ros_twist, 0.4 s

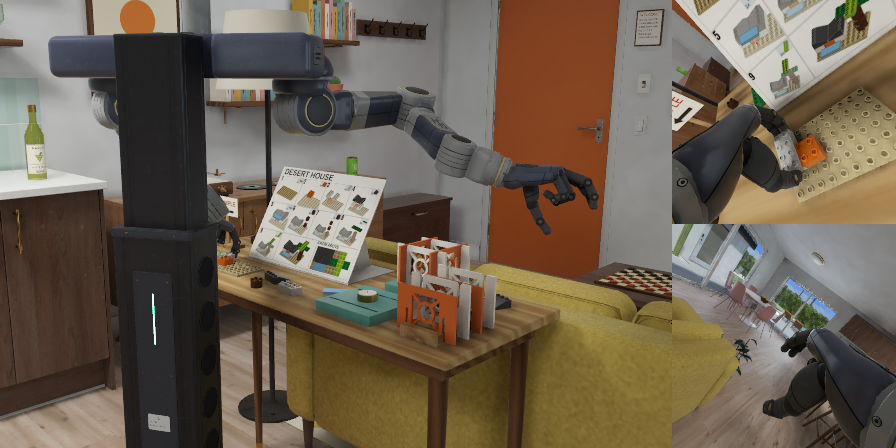R 78 -727 282, 0 -57 -82, 0 -82 57, 78, tips 15 0 124, 24 93 125, 6 93 125, -10 40 66, -22 39 59. L 550 198 26, 1 0 -100, -89 46 -1, 58, tips 15 -9 124, 24 -82 125, 6 -82 125, -10 -43 56, -22 -42 51. Base. Camera -1266 -660 523, 94 27 -20, 27 -96 0

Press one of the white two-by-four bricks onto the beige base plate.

right_twist: {linear: {x: 0.000, y: 0.000, z: 0.000}, angular: {x: 0.00, y: 0.00, z: 0.00}}
right_gripper: {position: 0.078}
right_thumb: {thumb_x: 0.000, thumb_y: 0.000, thumb_z: 0.000}
right_index: {index_x: 0.000, index_y: 0.000, index_z: 0.000}
right_middle: {middle_x: 0.000, middle_y: 0.000, middle_z: 0.000}
right_ring: {ring_x: 0.000, ring_y: 0.000, ring_z: 0.000}
right_little: {little_x: 0.000, little_y: 0.000, little_z: 0.000}
left_twist: {linear: {x: 0.002, y: 0.001, z: 0.010}, angular: {x: 0.00, y: 0.00, z: 0.00}}
left_gripper: {position: 0.059}
left_thumb: {thumb_x: -0.006, thumb_y: 0.091, thumb_z: 0.017}
left_index: {index_x: 0.004, index_y: -0.044, index_z: 0.004}
left_middle: {middle_x: 0.000, middle_y: -0.044, middle_z: 0.009}
left_ring: {ring_x: 0.000, ring_y: 0.000, ring_z: 0.000}
left_little: {little_x: 0.000, little_y: 0.000, little_z: 0.000}
cmd_vel: {linear: {x: 0.000, y: 0.000}, angular: {z: 0.000}}
